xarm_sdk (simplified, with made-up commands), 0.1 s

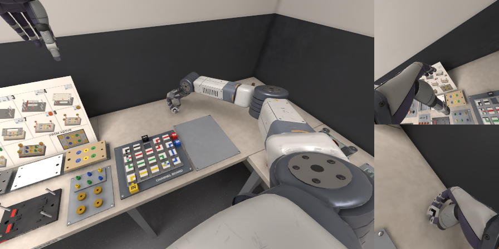R 680 -393 886, 0 0 -100, 98 18 0, 25, tips 15 25 124, 24 64 126, 6 65 125, -10 40 65, -22 39 59. L 624 -30 1295, 0 0 -100, -100 0 0, 96, tips 15 12 123, 21 -106 124, 4 -106 125, -13 -107 122, -28 -104 102. Base. Camera 114 -49 1430, 56 -42 -71, -61 -79 0
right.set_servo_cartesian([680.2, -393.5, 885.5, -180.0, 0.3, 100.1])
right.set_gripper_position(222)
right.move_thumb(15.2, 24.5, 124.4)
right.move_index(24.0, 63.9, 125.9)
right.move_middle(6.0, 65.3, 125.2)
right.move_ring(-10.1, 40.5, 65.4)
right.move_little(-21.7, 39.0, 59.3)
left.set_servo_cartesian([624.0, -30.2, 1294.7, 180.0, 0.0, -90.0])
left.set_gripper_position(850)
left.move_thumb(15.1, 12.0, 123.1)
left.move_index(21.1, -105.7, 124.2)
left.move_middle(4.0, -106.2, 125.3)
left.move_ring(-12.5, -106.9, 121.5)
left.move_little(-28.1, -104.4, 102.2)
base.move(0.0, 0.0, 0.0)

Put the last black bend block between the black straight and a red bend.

right.set_servo_cartesian([680.3, -393.7, 884.8, -180.0, 0.3, 100.0])
right.set_gripper_position(82)
right.move_thumb(16.0, 33.2, 123.0)
right.move_index(23.3, 59.7, 124.9)
right.move_middle(6.0, 62.2, 124.4)
right.move_ring(-10.1, 40.4, 62.4)
right.move_little(-20.6, 39.0, 57.0)
left.set_servo_cartesian([624.3, -30.3, 1294.6, 180.0, 0.0, -90.0])
base.move(0.0, 0.1, 0.0)
